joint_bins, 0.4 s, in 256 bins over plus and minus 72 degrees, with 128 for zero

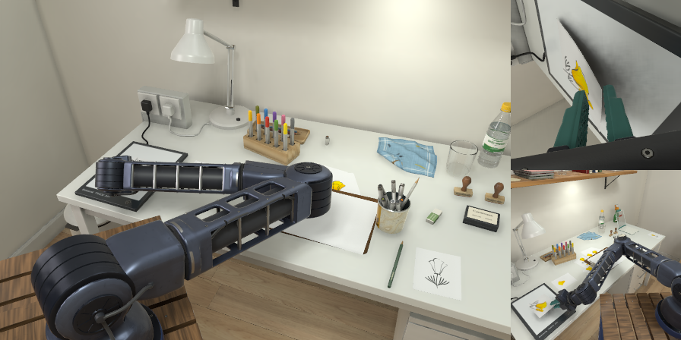R joints -14 100 80 138 25 -82 -8, 267 525 52, 21 76 -61, -17 -59 -79, 18. Camera 246 -616 862, 28 75 -60, 92 -38 -3

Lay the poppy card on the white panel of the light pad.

126 122 139 126 152 125 124 41
